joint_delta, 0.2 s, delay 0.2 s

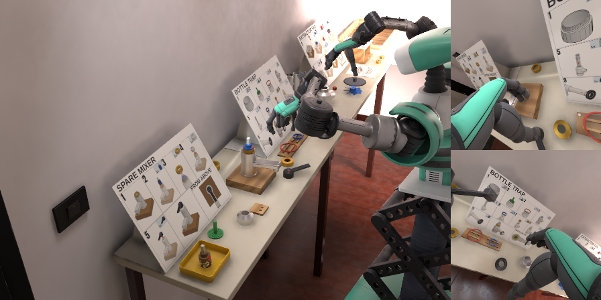R joints 128 44 -80 118 88 -97 74, 423 -84 324, 0 0 -100, 100 0 0, 96, tips 15 -12 123, 21 106 124, 4 106 125, -13 107 122, -28 104 102. L joints 121 43 -105 113 70 -102 114, 507 185 165, 3 2 -100, -65 -75 -4, 61, tips 15 -7 125, 23 -83 125, 6 -83 125, -10 -40 66, -21 -39 59. Torso joints 233. Camera -382 1601 1071, 55 -66 -51, -78 -62 -3

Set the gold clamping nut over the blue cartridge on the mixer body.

R501500501499501500500500 L450390442429557483721496t499499500i500500500m500500500r500500499l500499500
